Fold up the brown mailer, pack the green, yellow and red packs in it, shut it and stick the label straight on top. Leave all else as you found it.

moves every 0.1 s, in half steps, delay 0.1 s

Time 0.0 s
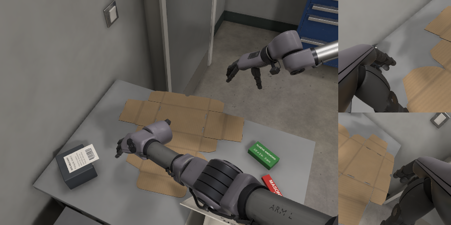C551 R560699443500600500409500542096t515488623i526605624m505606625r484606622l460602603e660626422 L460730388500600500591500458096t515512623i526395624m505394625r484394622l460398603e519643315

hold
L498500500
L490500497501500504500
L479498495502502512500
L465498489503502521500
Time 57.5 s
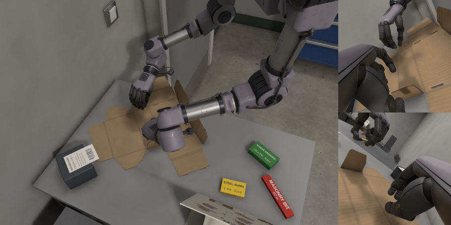C551 R460736449479587455464450421012t515533624i522560625m505560626r488561622l469562610e541660502 L477730404490598515552518416034t515487613i524418616m505457581r489460566l473462559e564660399

Lt500523507i501483505m500442538
Lm500455518
Li500496499m500473502
Lm500488499
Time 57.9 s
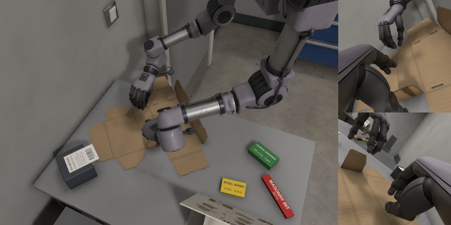C551 R460736449479587455464450421012t515533624i522560625m505560626r488561622l469562610e541660502 L477730404491598515552518416094t515511623i525400626m505402626r489460566l473462559e564660399

hold
hold
hold
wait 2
R532498491508486499500 L498498500501502496500t500492502i500504501m500503500
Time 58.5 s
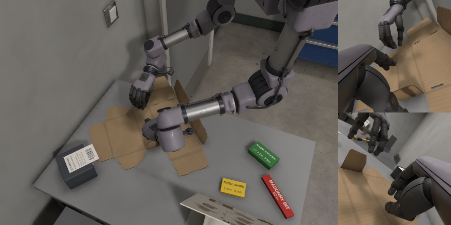C551 R460736449479587455464450421012t515533624i522560625m505560626r488561622l469562610e541660502 L477730404490598515552518416096t515512623i526396625m505394625r489460566l473462559e564660399

R563496483516472498500 L496496501503504494500t500489502i499507501m500507500
R577496484521466497500 L494496499503504494500t500486501i499509500m500510500
R572496493523468497500 L494496501503504492500t500489500i499506499m500511500
R568498504527470496500 L494496501505506493500t500491499m500511500
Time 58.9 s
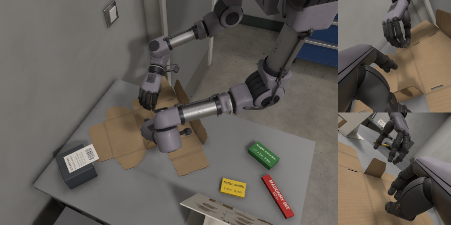C551 R472735447488592462479460411012t515533624i522560625m505560626r488561622l469562610e548660499 L477729405494598517550517415080t515499625i525406627m505402625r489460566l473462559e561659398

R567502512529472494500 L494496501505506493500t500492500i500504499m500511500
R565510522531474493500 L494496499503504492500t500491500i499507500m500511500
R557518527529478492500 L494496501503504492500t500489500i499510500m500511500
R536514518519488493500 L494496501503504492500t500489500i499511500m500511500
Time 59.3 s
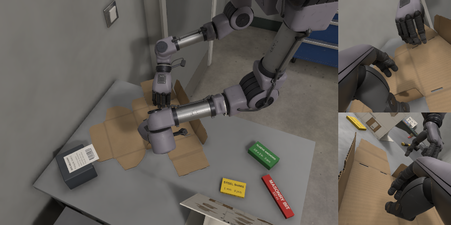C551 R486737451497598480497480402012t515533624i522560625m505560626r488561622l469562610e556659493 L476728405501598520548517414060t515489625i524413626m505416625r489460566l473462559e557659396

R513506506 L494496499503506492500t500490500i499510500m500511500
L494496499503506492500t500492500i499510500m500507500
L494496499503504492500t500498500i499505500m500505500
L494498499503504492500t500497500i499506500m500504500
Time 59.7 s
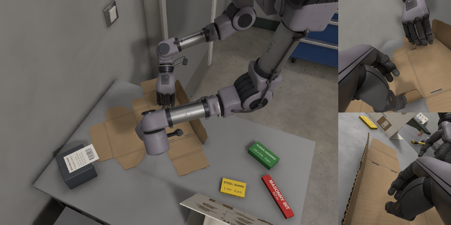C551 R490738453500599486500486401012t515533624i522560625m505560626r488561622l469562610e558659491 L475728405507597522546516413036t515477625i523426626m505427625r489460566l473462559e552659394

L496498499505504493500t500497499i500503499m500503499r500500499
R500500500 L496498497505506493500t501487497i499508498m500507498r500500497l500500498
L494498497503506492500t500499500i500502500m500501500r500500499l500500501
L494498497503504492500t501493498i500505499m500503499r500500499l500500499
